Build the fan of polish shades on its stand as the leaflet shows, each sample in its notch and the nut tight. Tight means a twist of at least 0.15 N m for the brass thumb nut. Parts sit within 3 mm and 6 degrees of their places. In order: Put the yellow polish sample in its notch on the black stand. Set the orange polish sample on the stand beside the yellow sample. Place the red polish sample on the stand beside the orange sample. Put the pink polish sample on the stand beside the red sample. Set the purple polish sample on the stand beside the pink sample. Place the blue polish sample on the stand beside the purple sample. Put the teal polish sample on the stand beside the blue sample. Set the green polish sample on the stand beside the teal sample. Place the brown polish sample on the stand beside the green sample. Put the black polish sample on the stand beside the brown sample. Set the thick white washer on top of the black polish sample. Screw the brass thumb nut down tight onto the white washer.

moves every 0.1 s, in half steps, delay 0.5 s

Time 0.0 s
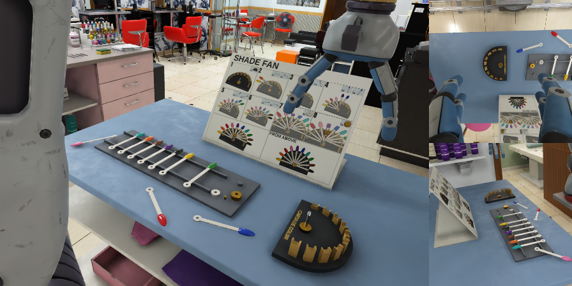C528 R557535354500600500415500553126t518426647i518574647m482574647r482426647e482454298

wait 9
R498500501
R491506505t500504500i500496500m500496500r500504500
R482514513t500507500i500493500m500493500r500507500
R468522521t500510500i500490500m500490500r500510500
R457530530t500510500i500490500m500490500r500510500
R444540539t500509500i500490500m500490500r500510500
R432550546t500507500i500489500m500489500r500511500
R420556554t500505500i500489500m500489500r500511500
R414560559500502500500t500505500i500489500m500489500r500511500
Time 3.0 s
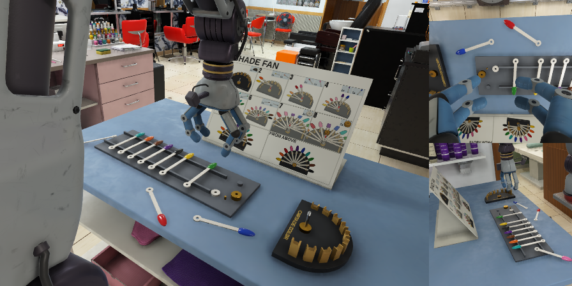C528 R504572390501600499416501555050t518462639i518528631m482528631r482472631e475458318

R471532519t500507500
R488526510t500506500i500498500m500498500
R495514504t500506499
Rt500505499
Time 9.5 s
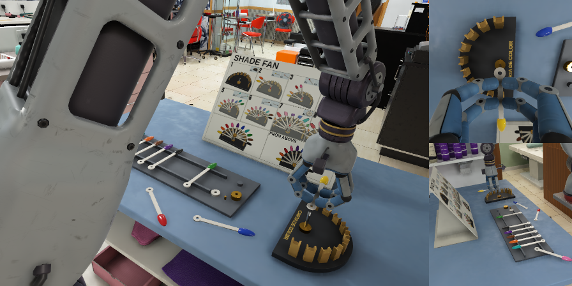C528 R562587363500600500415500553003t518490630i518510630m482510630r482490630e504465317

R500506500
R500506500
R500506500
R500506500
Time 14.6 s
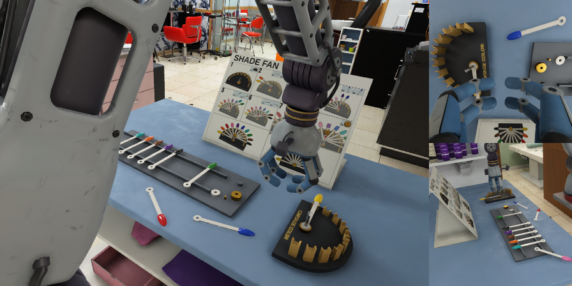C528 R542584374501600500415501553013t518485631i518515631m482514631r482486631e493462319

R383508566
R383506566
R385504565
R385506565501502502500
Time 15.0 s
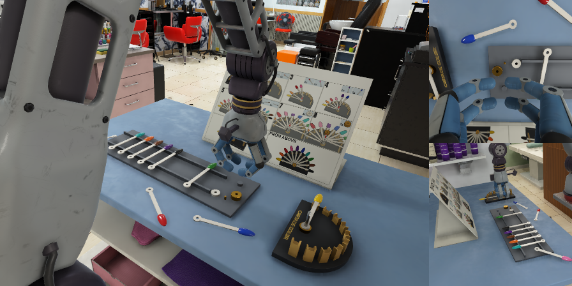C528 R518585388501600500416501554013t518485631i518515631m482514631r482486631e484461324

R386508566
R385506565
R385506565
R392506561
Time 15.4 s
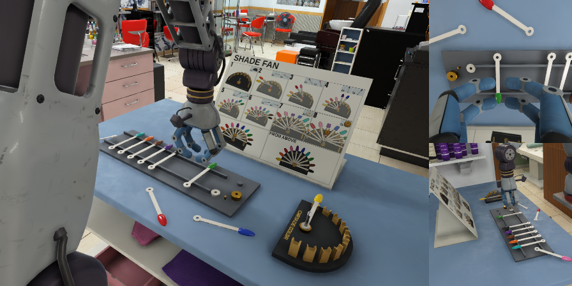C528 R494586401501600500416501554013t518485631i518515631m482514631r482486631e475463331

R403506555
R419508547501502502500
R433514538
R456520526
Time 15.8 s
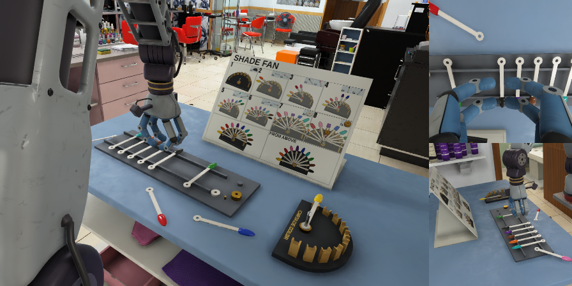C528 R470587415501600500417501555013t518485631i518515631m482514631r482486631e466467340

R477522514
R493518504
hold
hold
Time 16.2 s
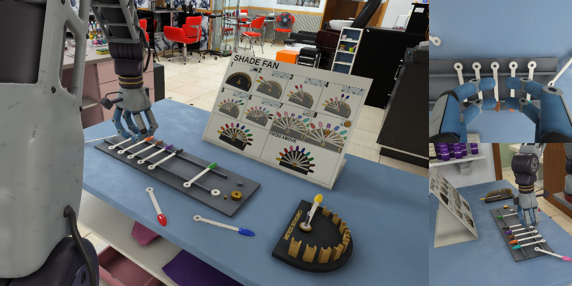C528 R452589425501600500417501556013t518485631i518515631m482514631r482486631e458472348

R501510502
R501520502
R503526500
R503526500
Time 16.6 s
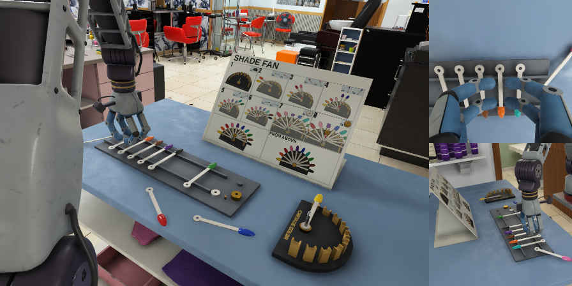C528 R449593427500600500417500556013t518485631i518515631m482514631r482486631e456474350

R500524500
R500518500
R500512500
R500510500
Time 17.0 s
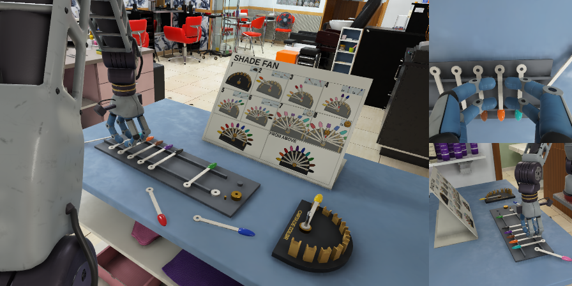C528 R449596427500600500417500556013t518485631i518515631m482514631r482486631e456476352

hold
R500504500
hold
hold
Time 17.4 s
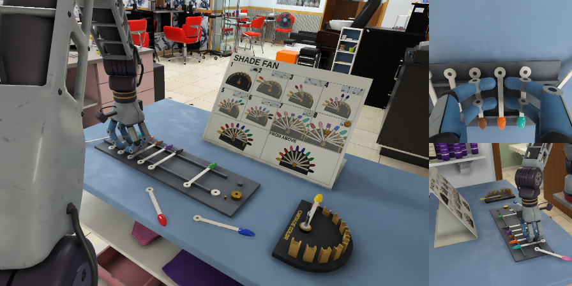C528 R449600427500600500417500556013t518485631i518515631m482514631r482486631e456477354

Rt500503501i500497501m500496500r500503500
Rt500505500i500495500m500495500r500505500
Rm500495500
Rt500503501i500495501m500495500r500505500
Rt500498500i500500501m500499499r500501499
Rt500501499i500495498m500495497r500505497
Ri500496497
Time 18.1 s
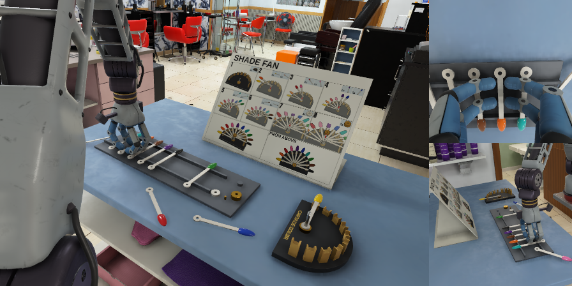C528 R449600427500600500417500556010t518487630i518513630m482513631r482487631e456477354

hold
Rt500502499i500496498m500495497r500506497
Rm500494497
Rt500503498i500494497m500493496r500507496
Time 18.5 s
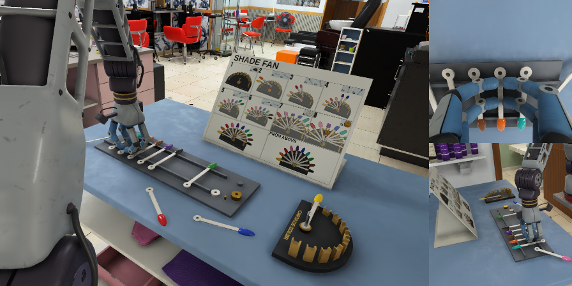C528 R449600427500600500417500556005t518489630i518510631m482510631r482490631e456477354

R500500500t500504498m500492496r500508496
R500496500i500493496m500491495r500509495
R500490500t500505497i500492495r500510494
R500482500i500491495m500490494r500511494
R502468499t500506496i500490494m500489493r500511493
R503448497m500488493r500512493
R523440486500502500500t500507496i500489493m500488492r500513492
R554450468500504500500
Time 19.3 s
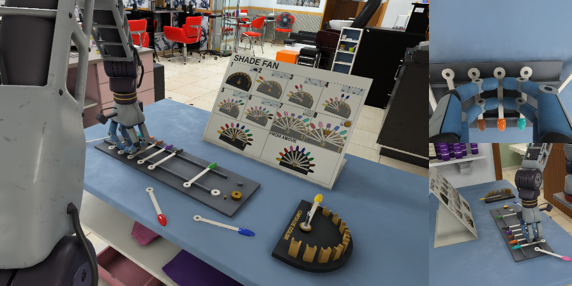C528 R449600427500600500417500556004t518490630i518509630m482510630r482490630e456477354

R587466451500506500500t500508495i500487492m500486491r500515491
R606482440500508500500
R617494434499510498500i500486491m500484490r500516490
R620498431499510498500t500509494i500485490m500484489r500517489
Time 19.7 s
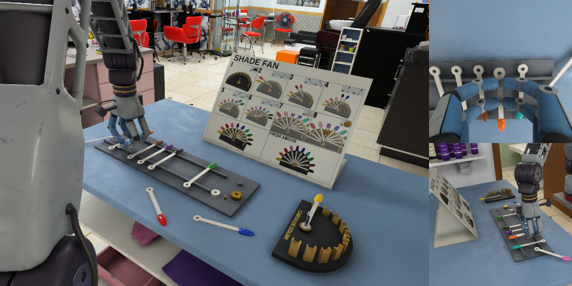C528 R450592427500600500417500556004t518490630i518509630m482509630r482490630e458473348

R618498433499510498500
R619498430500510500500t500510493i500484489m500482488r500518488
R620498431499510498500
R620496431499510498500t500511493i500482488m500481487r500520487
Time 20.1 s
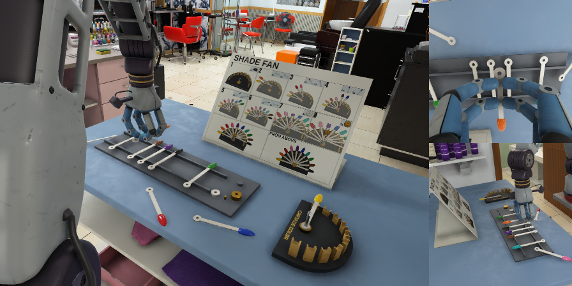C528 R468586416500600501420499560004t518490630i518509630m482510630r482490630e467466338

R618498433499510498500
R620496431499510498500t500512492i500481487m500480486r500520486
R621498433499510498500
R620498431499510498500
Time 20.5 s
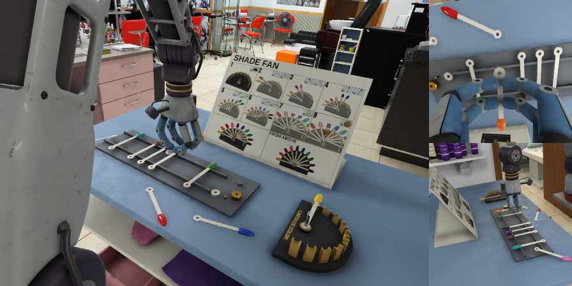C528 R493585402499600501425499566003t518490630i518509630m482509630r482490630e476462329

R620498431499510498500
R618496433499508498500
R615498435499508498500i500480486m500479485
R608498439499508498500
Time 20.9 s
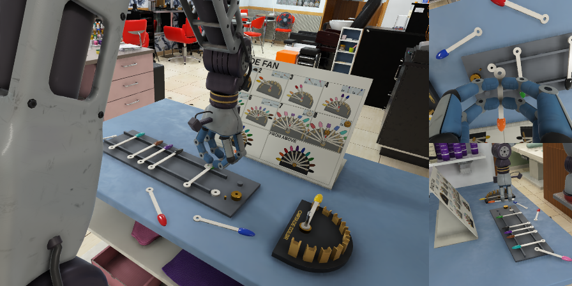C528 R519584387500600500429499571003t518490630i518510630m482509630r482490630e485461322

R594500448499508498500
R576506457499506498500
R554514471499504498500
R531520484
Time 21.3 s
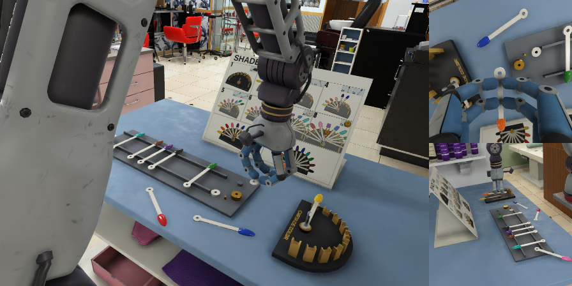C528 R543584373499600500434499575003t518490630i518510630m482510630r482490630e495462318

R513518494500502497500
hold
R500502500
hold
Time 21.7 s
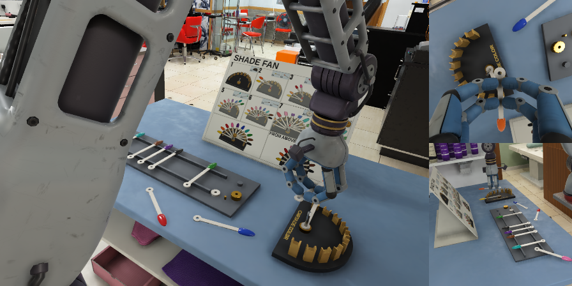C528 R562585362500600500438500579003t518490630i518510630m482510630r482490630e503464316

hold
hold
R500502500500498500500
R500504500
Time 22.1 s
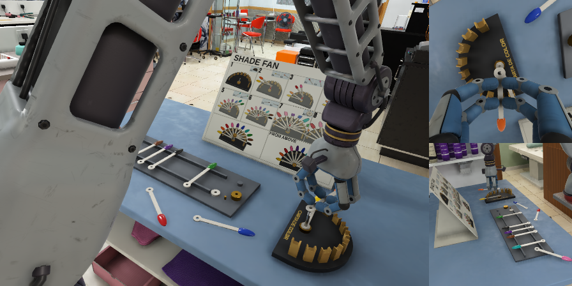C528 R565587361501600500439500579003t518490630i518510630m482510630r482490630e505465316

R500506500
R500508500
R500508500
R500506500
R500504500
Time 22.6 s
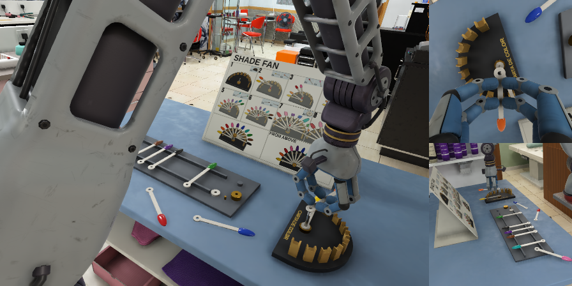C528 R565588361501600500438500579003t518490630i518510630m482510630r482490630e505465317

R500506500
R500506500
R500508500
R500508500
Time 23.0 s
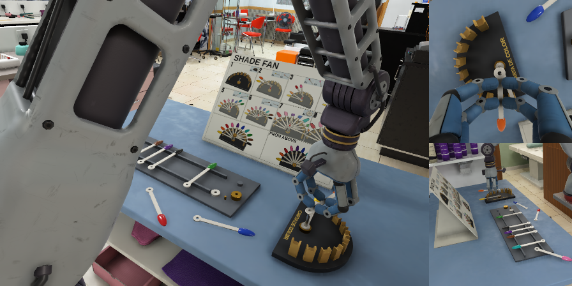C528 R564589361501600500438500579003t518490630i518510630m482510630r482490630e506466317

R500510500
R500510500
R500512500
R500512500
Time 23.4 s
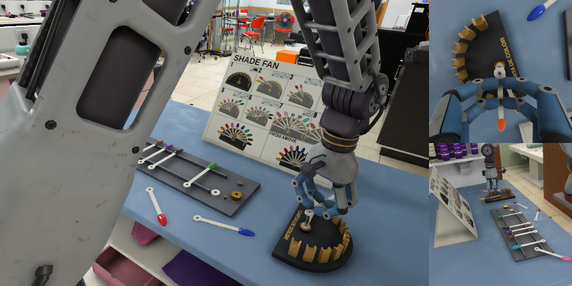C528 R564591361501600500438500579003t518490630i518510630m482510630r482490630e506466318

R500512500
R500510500
R500510500
R500510500
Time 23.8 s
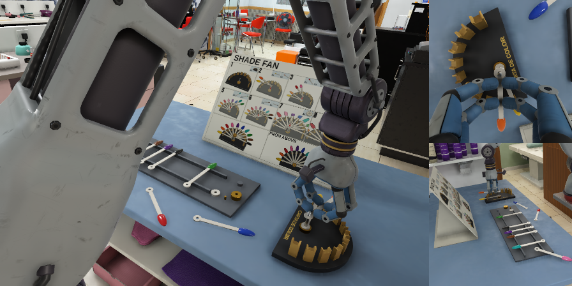C528 R565593361501600500438500579003t518490630i518510630m482510630r482490630e507467318

R500512500
R500512500
R500510500
R500510500i500480485m500479484r500520487
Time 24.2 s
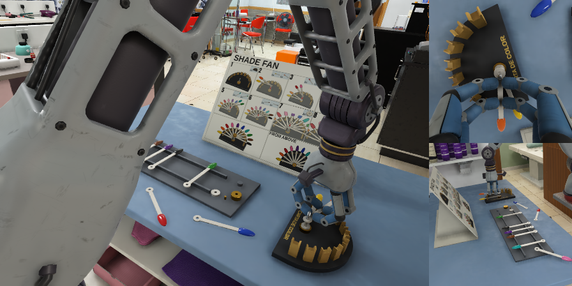C528 R565595361501600500438500579003t518490630i518510630m482510630r482490630e508468319

R500510500
hold
R500504500
hold
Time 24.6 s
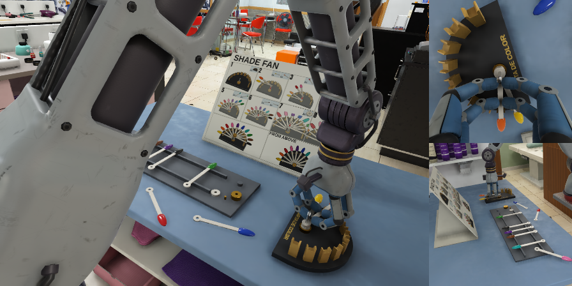C528 R564597361501600500438500579003t518490630i518510630m482510630r482490630e509469320

hold
R500500500
hold
hold
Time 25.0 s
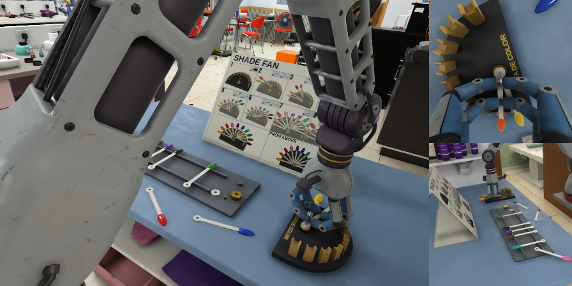C528 R564599361501600500438500579003t518490630i518510630m482509630r482490630e510469320

hold
Rt500510493i500482488m500481487r500518489
Rt500504497i500492495m500492495r500508496
Rt500499500i500499500m500499500r500501500
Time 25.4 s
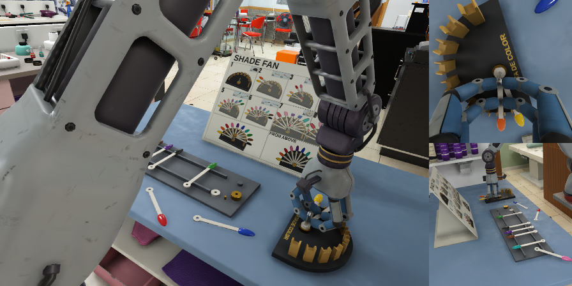C528 R565599361501600500438500579003t518490630i518509630m482509630r482490630e510469320

Ri500501500m500501500r500499500
Rt500499500
Rt500498500i500502500m500502500r500498500
Rt500497500i500503500m500503500r500497500
Rt500497500i500504500m500503500r500497500
Ri500503500m500503500
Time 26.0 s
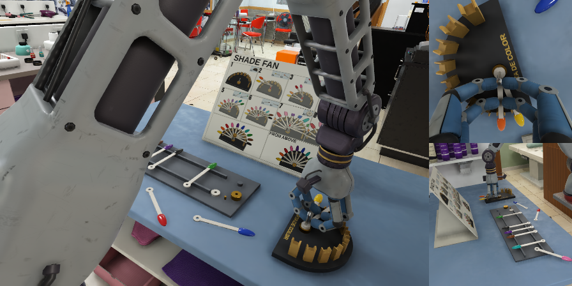C528 R564599361501600500438500579004t518489630i518509630m482509631r482490631e510469320

hold
Rr500499500
R500496500
R500490500
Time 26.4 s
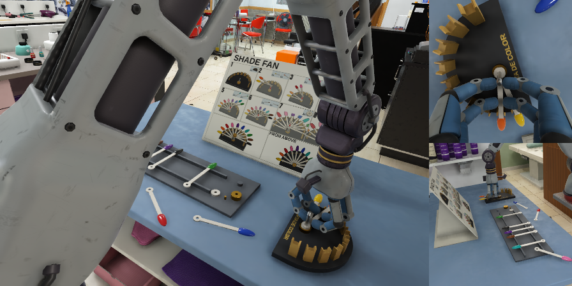C528 R564599361501600500438500579009t518486630i518512630m482512630r482487630e510469320

R500480500m500501500
R500470500i500501500
R500460500t500500501
R500454500
R488454502498506501500
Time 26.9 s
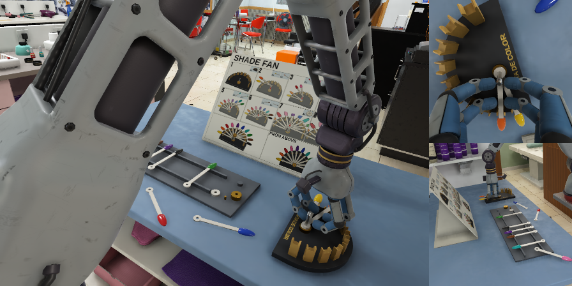C528 R564598361501600500438500579012t518486630i518514630m482514630r482486630e510469320

R471456506498516501500
R441470513500534500500
R410488517500552500500
R385502521501566502500
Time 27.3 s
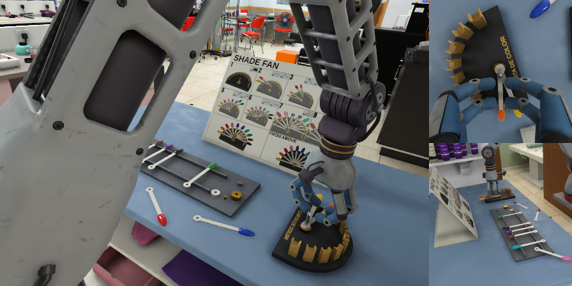C528 R564591361501600500438500579013t518485630i518514630m482514630r482486630e506466317

R371506524501572502500
R367508525501576502500
R366510526500580500500
R364510524501580502500
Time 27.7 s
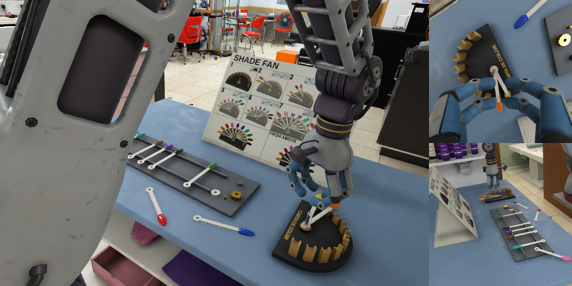C528 R556584363501600500453500588013t518485631i518515630m482514630r482486630e497462315

R363508526501578502500
R366508526500578503500
R364508527500580503500
R373512525501576502500
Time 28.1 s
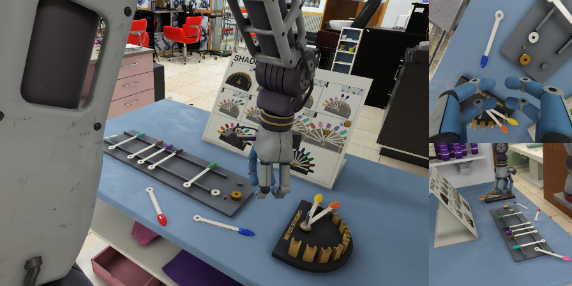C528 R529585368501600500504500600013t518485631i518515630m482515630r482486630e484458313

R383514522501568502500
R408526517501554502500
R435538515501538502500
R465542508500522503500
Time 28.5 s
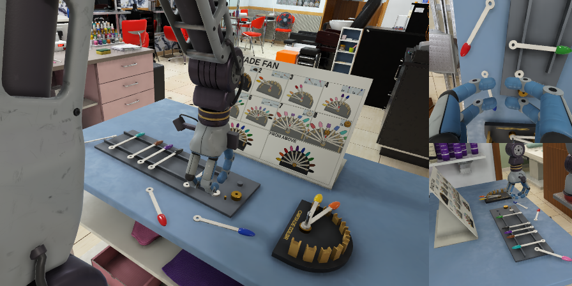C528 R501587373501600499557500582013t518485631i518515630m482515630r482486630e474456313

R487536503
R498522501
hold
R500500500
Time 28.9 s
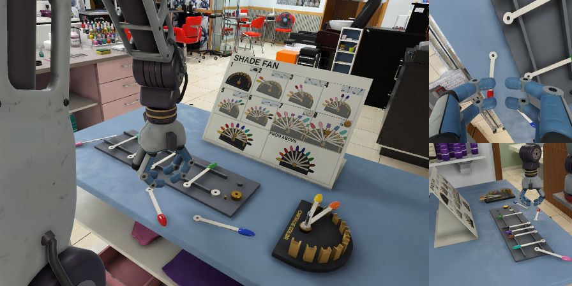C528 R479591377501600500587499549013t518485631i518515630m482515630r482486630e468457317

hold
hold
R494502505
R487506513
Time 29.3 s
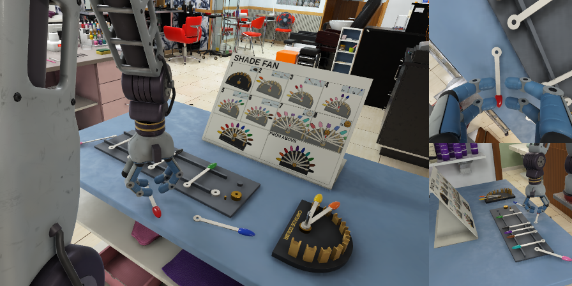C528 R476597378500600499590500544013t518485631i518515630m482515630r482486630e468458322

R483510517
R481514518
R483518517
R487522513
R495522507
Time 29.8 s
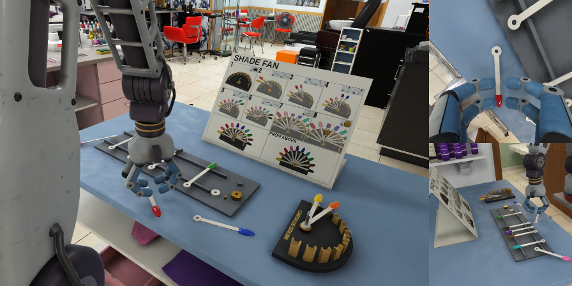C528 R475597379500600500590500544013t518485631i518515630m482515630r482486630e468459323

R498520504
R498514501
R500508500
R500506500
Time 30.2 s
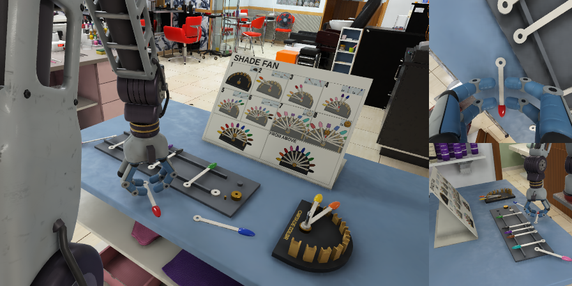C528 R471601382500600499590500544013t518485631i518515630m482515630r482486630e467461328

hold
hold
Rt500503500i500498500m500498500r500502500
Rt500505500i500496500m500495500r500505500
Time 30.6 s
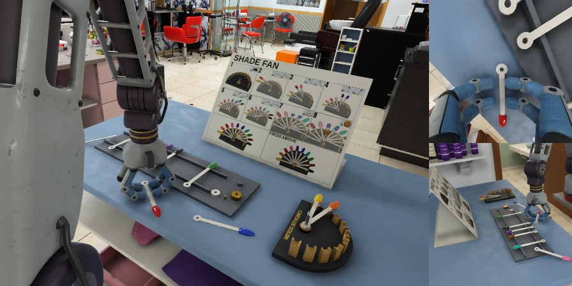C528 R471604383500600499590500544013t518485631i518515630m482515630r482486630e467462331

hold
Rt500504500i500496500m500496500r500505500
Ri500496500m500496500r500505500
Rt500498500i500500501m500500501r500500501
Rt500501498i500495497m500495497r500505497
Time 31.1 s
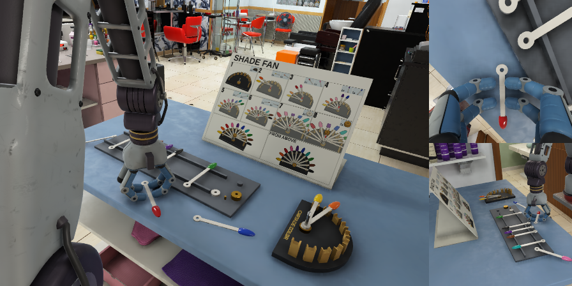C528 R471605383500600500590500544009t518488630i518513630m482513630r482487630e467462331

hold
hold
Rt500502499m500495497r500506497
Rt500503499i500495497m500494497
Ri500494496m500493496r500507496
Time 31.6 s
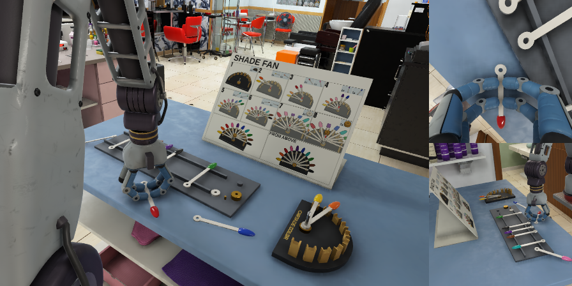C528 R471604383500600500590500544004t518490630i518511631m482510631r482490631e467462331

Rt500504498i500493496m500492496r500508496
R500500500i500492495m500491495r500509495
R500496500t500505497i500491495r500510494
R500490500t500506497m500490494r500511494
R500482500t500506496i500490494m500489493r500511493
R502472499
R502452499t500507495i500488493m500487492r500513492
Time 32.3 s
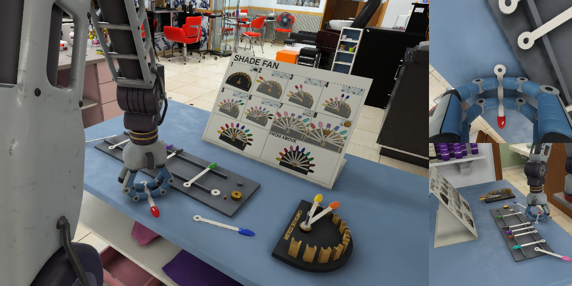C528 R471605383500600500590500544004t518490630i518510630m482510630r482490630e467462331

R510438497500496500500
R534428490500484500500t500508495i500487492m500486491r500514491
R567438483500472500500t500509494i500486491m500485491r500515490
R602460475500458500500
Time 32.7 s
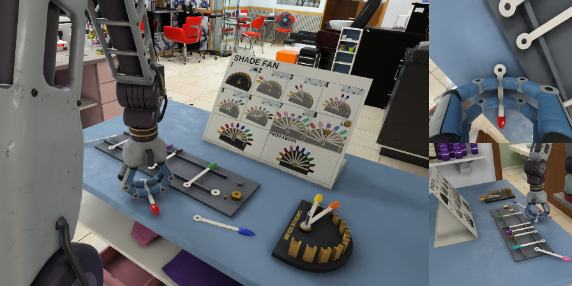C528 R471601383500600500590500544004t518490630i518510630m482510630r482490630e467461328

R623484470500448500500t500510494i500484490m500484490r500517490
R631494467500442500500t500510493i500484489m500483489r500517489
R632496465499442498500t500511493i500483489m500482488r500518488
R634498467500442497500
